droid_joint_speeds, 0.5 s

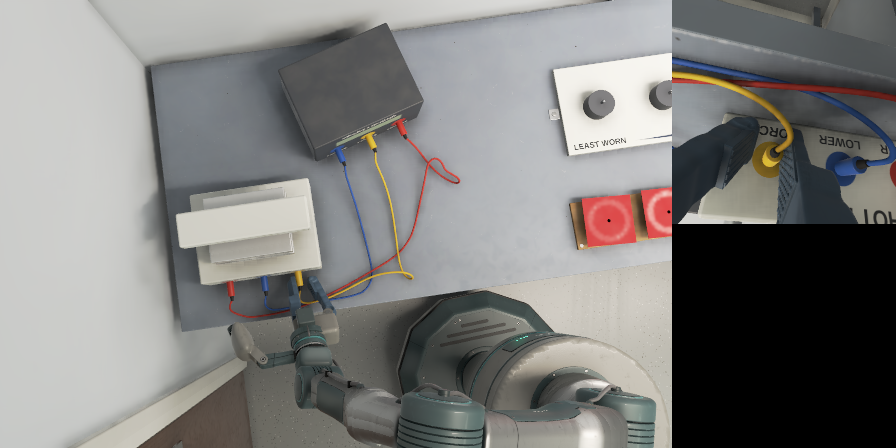R joints -71 46 114 85 -45 -16, 381 476 937, 77 5 -64, 4 99 13, 22. Torso joints 258. Base. Camera 335 393 2311, 11 -2 -99, -21 -98 -1

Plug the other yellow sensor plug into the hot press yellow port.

[-0.07, -0.26, 0.16, 0.13, 0.00, -0.18, 0.75, 0.000, 0.000, 0.000, 0.000]
